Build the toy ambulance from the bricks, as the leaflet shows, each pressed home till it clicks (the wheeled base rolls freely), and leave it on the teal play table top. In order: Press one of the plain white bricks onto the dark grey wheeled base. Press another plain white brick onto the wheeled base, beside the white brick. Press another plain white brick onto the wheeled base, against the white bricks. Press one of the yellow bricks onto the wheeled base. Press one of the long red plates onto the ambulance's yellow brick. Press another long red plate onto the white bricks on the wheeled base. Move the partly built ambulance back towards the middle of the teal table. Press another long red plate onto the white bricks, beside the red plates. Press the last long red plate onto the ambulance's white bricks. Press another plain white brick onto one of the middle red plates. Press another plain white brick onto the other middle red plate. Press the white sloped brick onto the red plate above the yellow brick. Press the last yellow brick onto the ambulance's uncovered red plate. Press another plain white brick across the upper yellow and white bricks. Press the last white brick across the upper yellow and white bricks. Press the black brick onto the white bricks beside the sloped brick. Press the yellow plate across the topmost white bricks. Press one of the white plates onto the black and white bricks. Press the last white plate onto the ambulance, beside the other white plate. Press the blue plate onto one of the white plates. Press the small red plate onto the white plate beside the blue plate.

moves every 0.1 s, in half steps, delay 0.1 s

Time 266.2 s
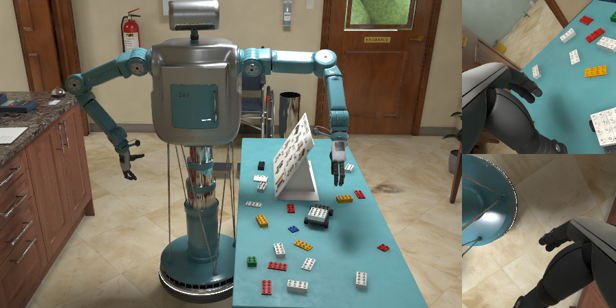C524 R389733750544555571465583457096t515488623i521606624m504606625e334630746 L602691639501600500499500600076t515499624i521408625m504408625e599603721

L520486514499466502500e500482509
L520490514499464502500e503496517
L520494522500458500500
L520504535501446498500
L522510545500436500500
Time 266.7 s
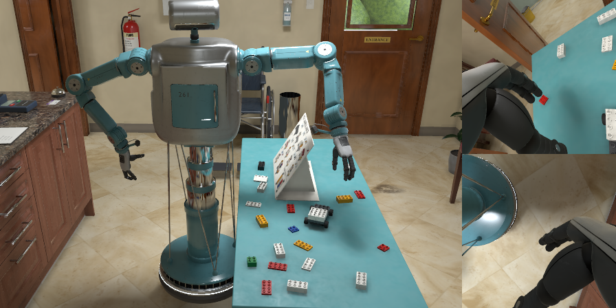C524 R389733750544555571465583457096t515488623i521606624m504606625e334630746 L607689644500600500465500594076t515499624i521408625m504408625e599595722

L522514549500428500500
L519516550500426500500
L517518551500426500500
L516518553500424500500
L516518553500424500500
